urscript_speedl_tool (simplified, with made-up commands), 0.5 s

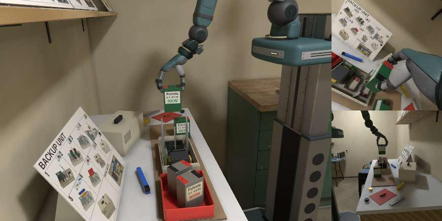R 11 290 1034, 1 99 -12, -100 0 -4, 64, tips 15 7 125, 21 86 125, 5 86 126. Camera 587, -2 35 94, 100 5 0

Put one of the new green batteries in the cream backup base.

speedl(in_tool([0.087, -0.011, 0.190, 0.05, -0.01, -0.21]), a=5)
rq_move(125)
set_thumb([0.000, 0.000, 0.000])
set_index([0.000, 0.000, 0.000])
set_middle([0.000, 0.000, 0.000])
